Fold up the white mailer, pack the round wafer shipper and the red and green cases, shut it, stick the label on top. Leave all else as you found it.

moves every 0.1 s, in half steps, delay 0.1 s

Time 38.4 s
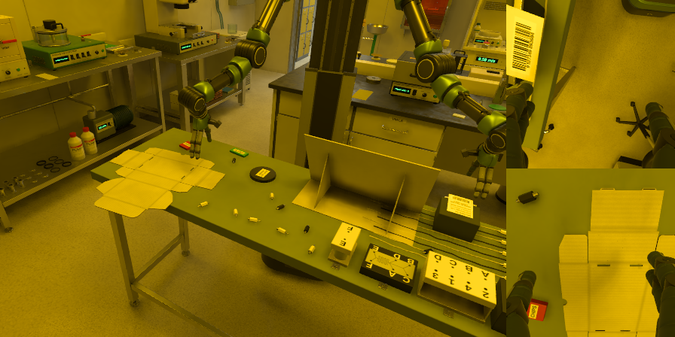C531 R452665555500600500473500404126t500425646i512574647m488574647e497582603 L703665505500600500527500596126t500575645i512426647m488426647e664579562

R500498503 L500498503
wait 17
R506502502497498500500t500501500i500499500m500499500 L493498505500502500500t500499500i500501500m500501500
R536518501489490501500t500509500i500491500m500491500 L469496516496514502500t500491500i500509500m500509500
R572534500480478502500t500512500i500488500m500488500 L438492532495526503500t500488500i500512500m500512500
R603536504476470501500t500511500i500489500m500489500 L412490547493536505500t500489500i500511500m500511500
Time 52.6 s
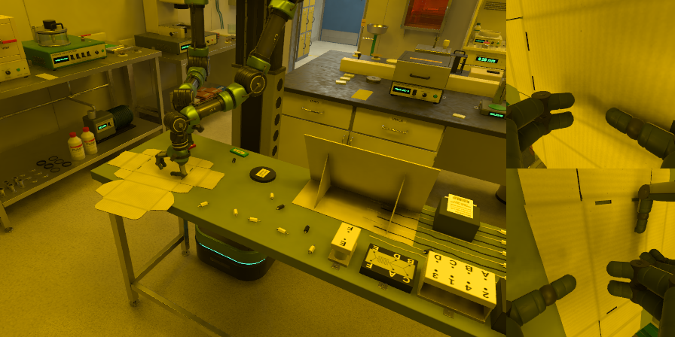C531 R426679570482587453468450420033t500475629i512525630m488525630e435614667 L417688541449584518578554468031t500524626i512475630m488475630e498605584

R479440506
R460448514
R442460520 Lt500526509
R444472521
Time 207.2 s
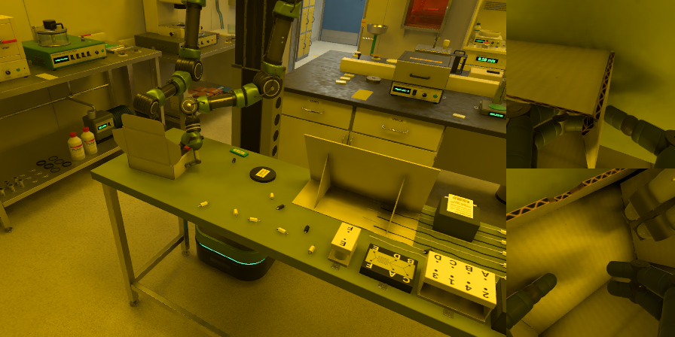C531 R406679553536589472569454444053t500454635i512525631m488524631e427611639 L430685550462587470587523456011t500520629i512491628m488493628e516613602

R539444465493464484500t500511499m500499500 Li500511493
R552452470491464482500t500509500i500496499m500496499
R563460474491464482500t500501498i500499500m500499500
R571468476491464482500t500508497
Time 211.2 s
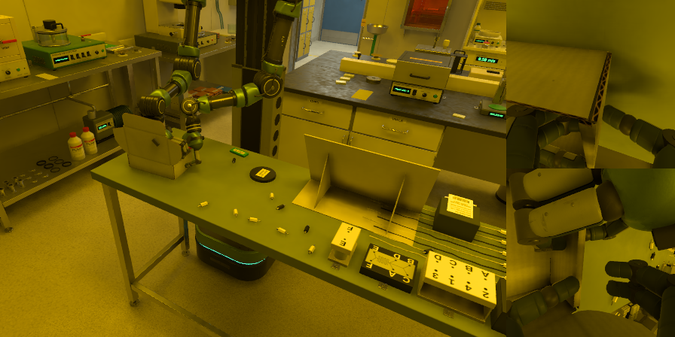C531 R432673540565575488575434490026t500480625i512523631m488523630e427607627 L431685550462588470587523456006t500519630i512496627m488496627e516612602

Lm500507495
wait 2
R509534508 Li500503498
R509536508 L496504502
R511536506
R511536506 L496506502
R511536506
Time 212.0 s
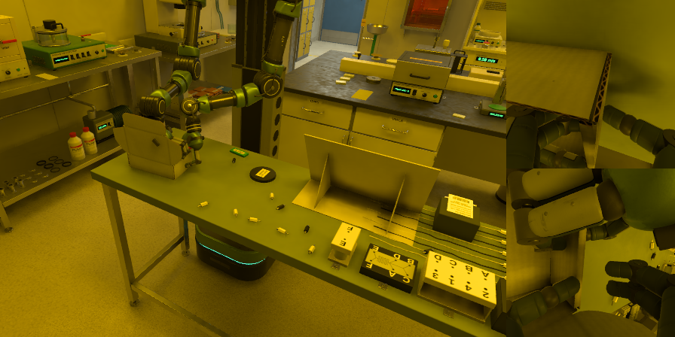C531 R433673539565575488575434490025t500481624i512523631m488523630e427607627 L431685550462587470587523456006t500519630i512496627m488496627e516612602

hold
R509536508
hold
hold
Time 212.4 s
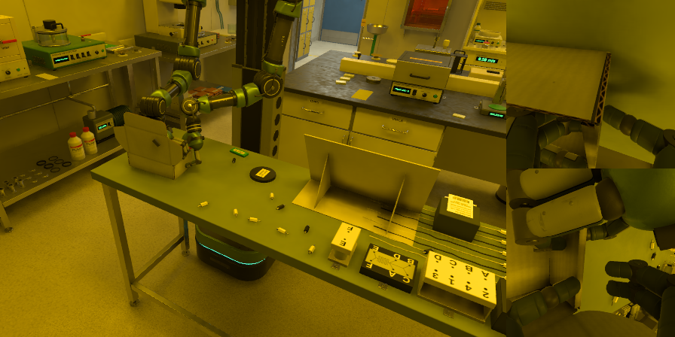C531 R433673539565575488575434490025t500481624i512523631m488523630e428607627 L431685550462587470587523456006t500519630i512496627m488497626e516612602

hold
R509538508 L493506502
hold
R509540508
R508540509t500466511 L492506504
R508542509
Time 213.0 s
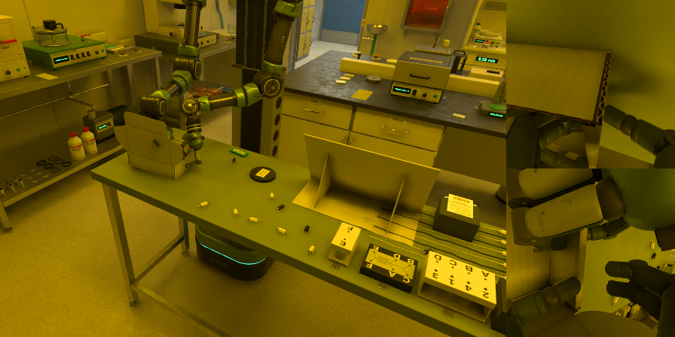C531 R433673539565575488575434490024t500482623i512523631m488523630e428607627 L431685550462587470587523456006t500519630i512496627m488497626e516612602

Rt500466511
Rt500466511
Rt500467512
hold
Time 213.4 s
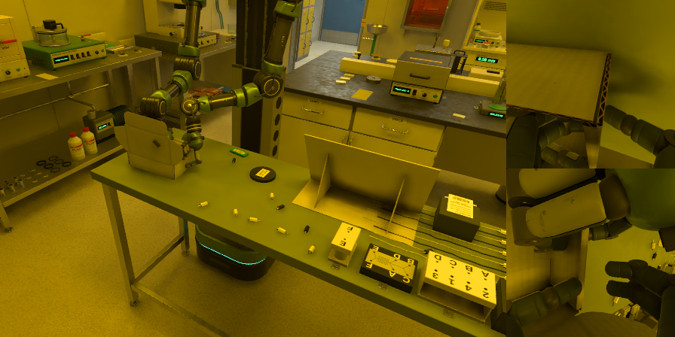C531 R433674539564575488575434490023t500483621i512523631m488523630e428607627 L431685550462587470587523456006t500520630i512496627m488497626e516612602

hold
R508526506
R508516506
R507506503
R507498503t500467511
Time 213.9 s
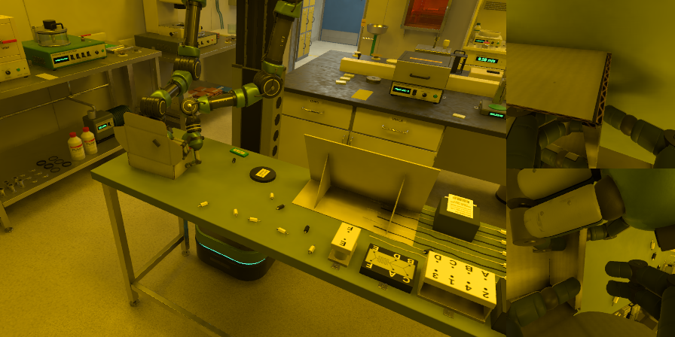C531 R433673539565575488575434490027t500479624i512523631m488523630e428607627 L431685550462588470587523456006t500520630i512496627m488497626e516612602

R506492499t500468510 Lm500506495
R504486498t500472509
R507484495t500477507
R509482495t500494503
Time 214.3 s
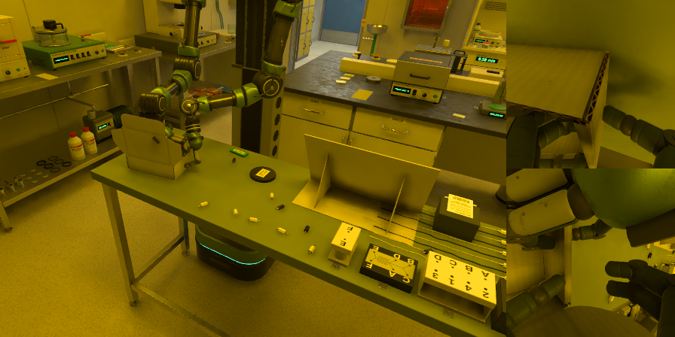C531 R434670539565575489574434489050t500457633i512523631m488523630e428607627 L430685550462588471587523456006t500519629i512495627m488496626e515612602

R508478496t500517497 L499504502
Rt500521495
Rt500519495 L500504503
R502500501
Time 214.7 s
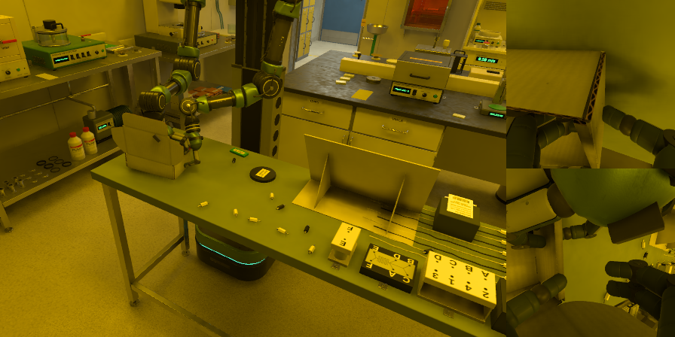C531 R435667538566574490573433489035t500472631i512523631m488523630e428607627 L430685550462588471587523456006t500519629i512495627m488497626e515612602

Rt500504499
Lt500495499i500503498m500505496
L502502501t500498500i500501500m500502499
Lt500501500i500499500m500499500
Lt500502500i500498500m500498500
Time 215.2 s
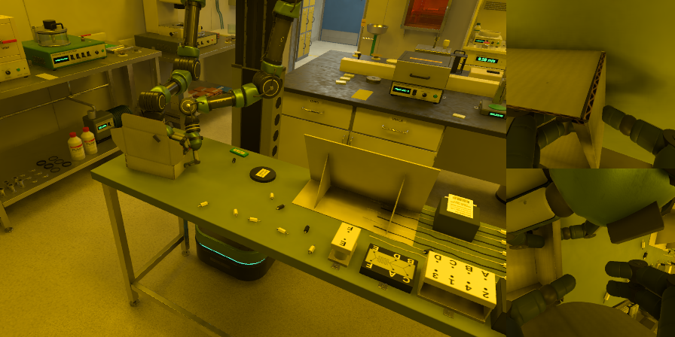C531 R435667538567574490573433489031t500476629i512523631m488523630e428607627 L430685550462588471587523456006t500519629i512494628m488496627e515612602

Lt500504500i500497500m500498500
Lt500503500
L502500501
Lt500499500
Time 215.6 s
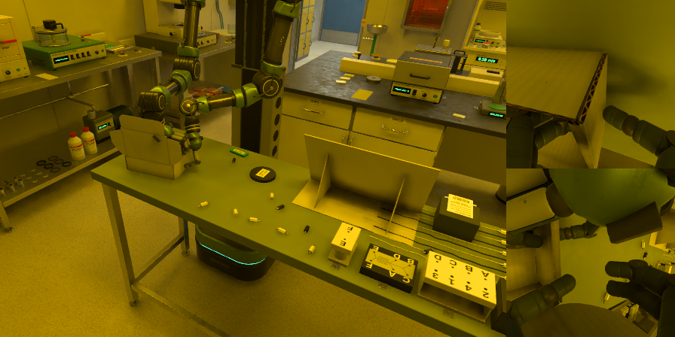C531 R435667538567574490573433489031t500476629i512523631m488523630e428607627 L430686550462588471587523456012t500522629i512492628m488494627e515612602

Lt500496500
Li500494501m500493501
Lm500492502
Lt500497500
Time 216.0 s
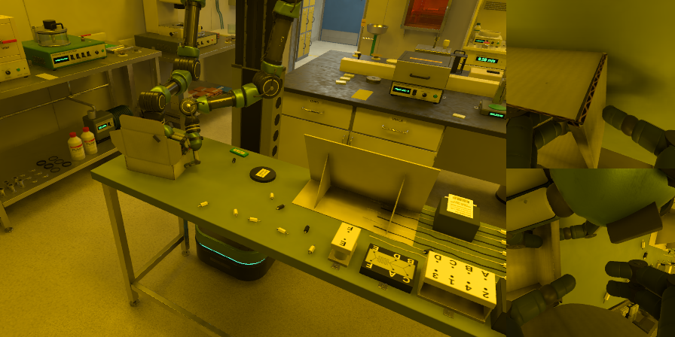C531 R435667538567574490573433489031t500476629i512523631m488523630e428607627 L430685550461588471587523456012t500519629i512489629m488491627e515612602

Lt500499500
hold
L503498503
L505498504
L505498504
